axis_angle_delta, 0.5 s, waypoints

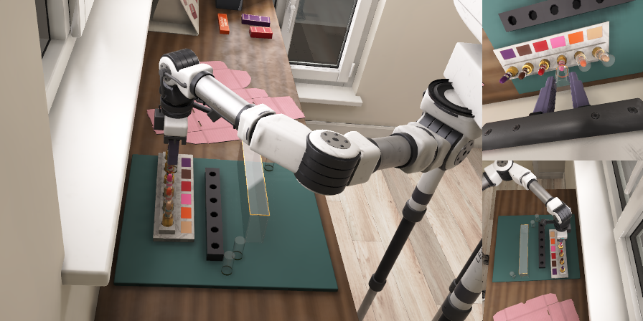R 794 -76 965, 1 0 -100, -2 100 0, 23. Base. Camera 803 848 1723, -14 -76 -63, -99 7 13

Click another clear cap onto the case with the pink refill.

position: 0.3 -0.2 -0.9; rotation: 0.00 0.00 -1.00 0.5; gripper: 0.0
base: 0.0 0.0 0.0
